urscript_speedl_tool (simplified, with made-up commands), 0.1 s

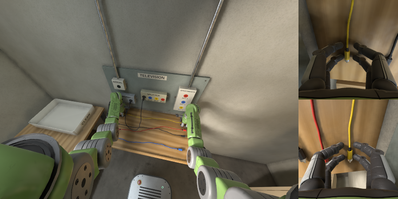R 303 809 441, 0 99 12, 18 -12 98, 21, tips 18 -17 145, 18 20 146, -18 21 147, -18 -16 145. L -246 808 544, 4 100 8, -18 9 -98, 24, tips 19 20 146, 18 -20 146, -18 -20 147, -18 20 146. Base. Head 9 48. Camera 824, 0 74 67, 100 0 0

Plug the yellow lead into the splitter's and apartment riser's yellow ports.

right: speedl(in_tool([0.004, -0.028, -0.001, 0.17, 0.00, 0.00]), a=5)
right: rq_move(204)
right: set_thumb([-0.001, -0.014, 0.004])
right: set_index([0.000, 0.000, 0.000])
right: set_middle([0.000, 0.000, 0.000])
right: set_ring([0.000, -0.011, 0.008])
left: speedl(in_tool([0.000, 0.000, 0.000, 0.00, 0.00, 0.00]), a=5)
left: rq_move(206)
left: set_thumb([0.000, 0.000, 0.000])
left: set_index([0.000, 0.000, 0.000])
left: set_middle([0.000, 0.000, 0.000])
left: set_ring([0.000, 0.000, 0.000])
set_base([0.000, 0.000, 0.00])
set_head([0.00, 0.00])
